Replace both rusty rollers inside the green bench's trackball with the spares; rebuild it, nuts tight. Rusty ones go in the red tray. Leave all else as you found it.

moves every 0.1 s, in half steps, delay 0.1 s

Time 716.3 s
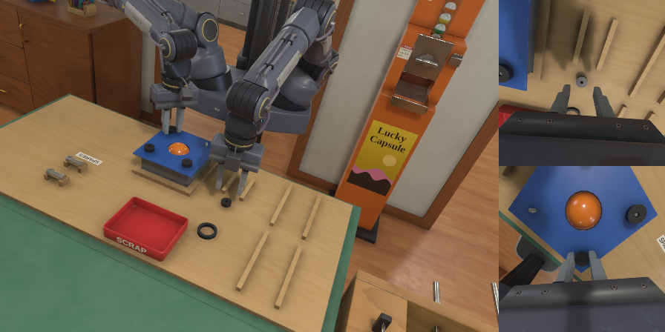C536 R472639465500600500415500448024e416564518 L513643418499600500598501480040e547554483

R502498502
hold
R502498502500508500500
R502498502500550500500
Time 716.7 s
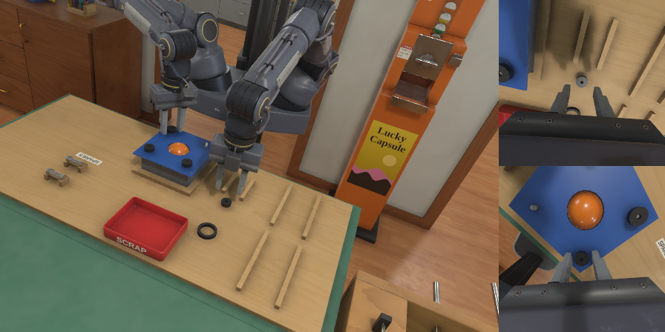C536 R472639465500600500416500446034e416564518 L512643418499600500598501480040e547554483

R502498502500594500500
R502498502500616500500e516474503
R502498502500616500500
R500500502500618502500
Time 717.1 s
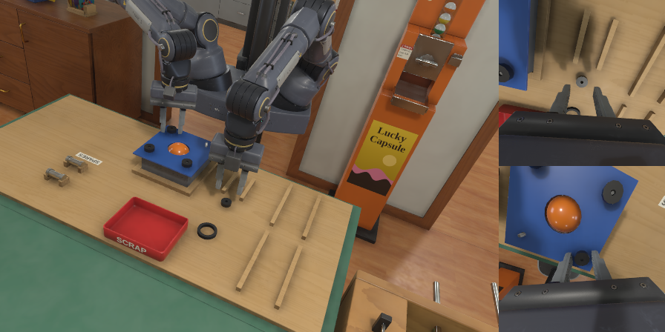C536 R472639465500600500400500502033e419559519 L513643418499600500598501480040e547554483

R502498502500618502500e520476501
R502498500500618500500
R502498500500618500500
R502498502498616500500
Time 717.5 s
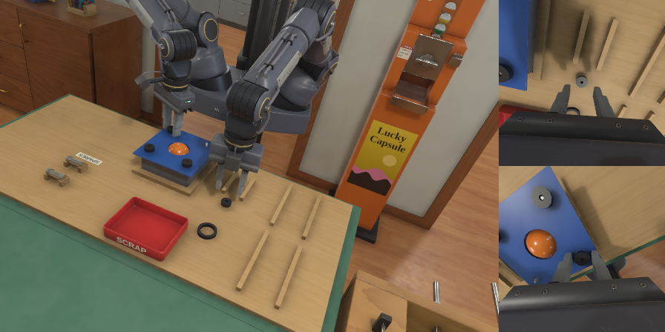C536 R472639465500600501440500580033e423553520 L513643418499600500598501480040e547554483

R502498502498618500500e520478503
R502498502500618500500
R500498502502618500500
R502498502500618500500
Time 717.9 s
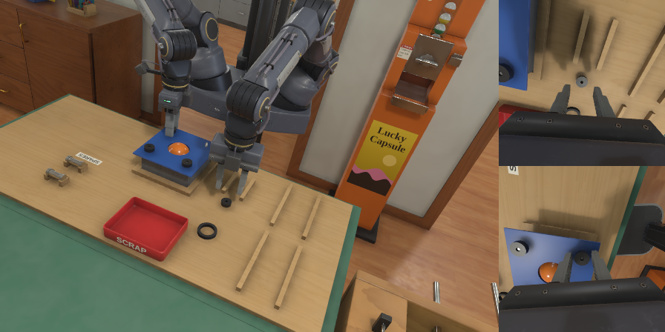C536 R472639465500600500524500597033e428547521 L513643418499600500598501480040e547554483

R502498502500620500500
R502498502500618500500e522484501
R500498500500616500500
R500498502500618500500
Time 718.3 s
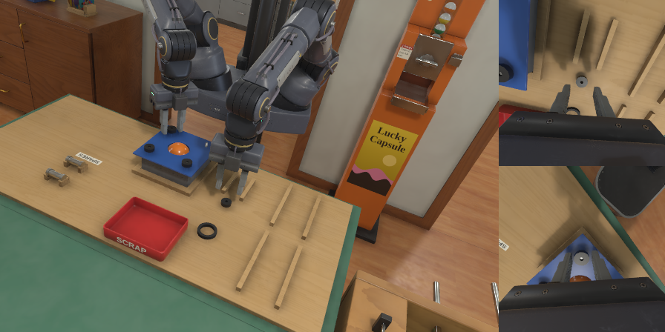C536 R472639465500600500591500542033e434542522 L513643418499600500598501480040e547554483

R502498502500616500500
R502498502500618500500
R502498502500618500500e522488499
R502498502500616500500
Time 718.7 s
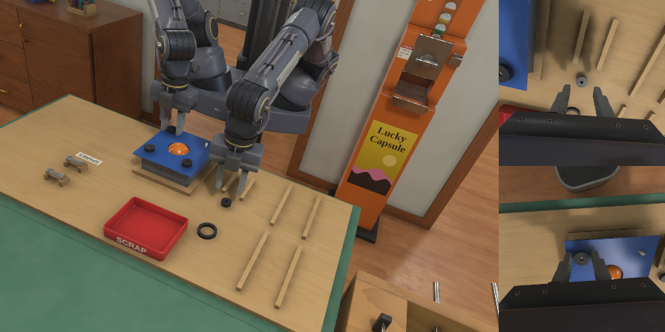C536 R472639465500600500589500455033e440538523 L513643418499600500598501480040e547554483

R500500502500616500500
R502498502500618500500
R502498502500618500500
R502498502500620500500e524490499
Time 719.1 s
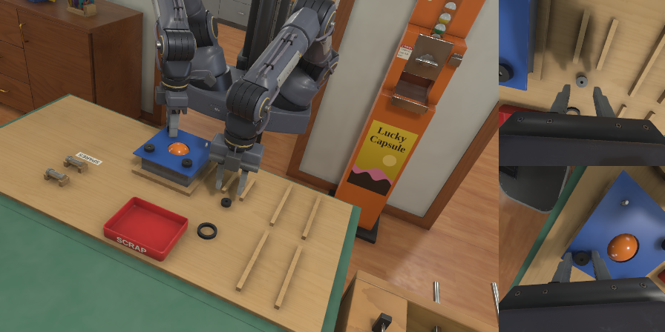C536 R472639465500600500521500402033e446534523 L513643418499600500598501480040e547554483

R500498502500618500500
R500498502500618500500
R502498502500610500467
R502500502500570502500
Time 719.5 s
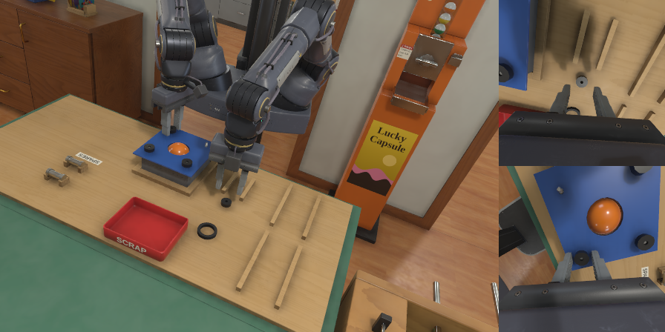C536 R472639465500600500437500422033e452532524 L513643418499600500598501480040e547554483

hold
R500498502500502500500
hold
hold
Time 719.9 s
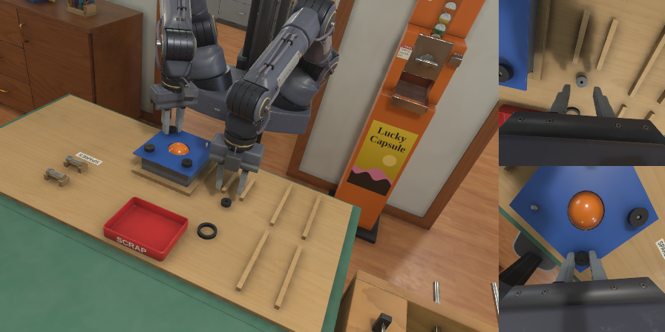C536 R472639465500600500416500445024e455531524 L513643418499600500598501480040e547554483

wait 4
R500498502
hold
hold
R500498502500450500500
R500498502500400500500e466514496
R500498502500384500500
R500498502500384500500
